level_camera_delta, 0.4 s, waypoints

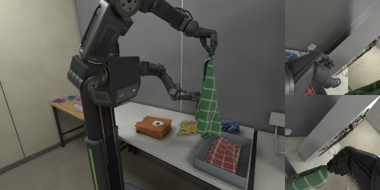R 291 -10 599, 19 96 -19, 87 -26 -42, 0, tips 13 37 105, 20 45 106, 4 35 104, -11 39 102, -24 40 92. L 341 237 772, 24 0 -97, -97 0 -24, 36, tips 12 -15 105, 18 -64 105, 3 -64 105, -10 -64 102, -23 -66 92. Base. Camera 547, -2 25 97, 100 6 0

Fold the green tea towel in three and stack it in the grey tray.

R503500486500516499501t501515494i497488496m500499499r500500500l500501500 L476499495499486499499t500500500r500500500l500500500 B500500500
